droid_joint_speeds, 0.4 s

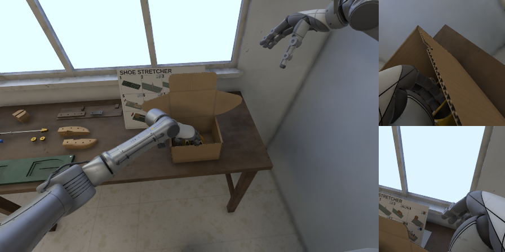R joints 40 75 -16 118 82 -68 57, 631 -320 482, 0 50 -87, 100 0 0, 104, tips 9 -10 133, 25 112 135, 6 113 135, -11 113 131. L joints 43 15 -53 77 58 -55 -43, 637 -60 43, 19 -1 -98, 1 100 0, 42, tips 14 -22 134, 25 -80 135, 7 -80 135, -11 -82 131. Torso joints 859. Base. Head -7 49. Camera 134 -12 755, 65 -8 -75, -12 -99 0

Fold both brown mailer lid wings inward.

[-0.01, -0.06, -0.05, -0.05, -0.06, 0.03, -0.03, 0.00, 0.000, 0.000, 0.000, 0.000, -0.005, 0.000, 0.000, -0.005, 0.000, 0.000, -0.004, 0.000, 0.02, 0.03, 0.02, 0.10, -0.01, -0.06, 0.07, 0.60, 0.000, -0.003, 0.000, 0.000, 0.003, 0.000, 0.000, 0.006, 0.000, 0.000, 0.009, 0.002, 0.000, 0.000, 0.000, 0.000, 0.00, 0.00]
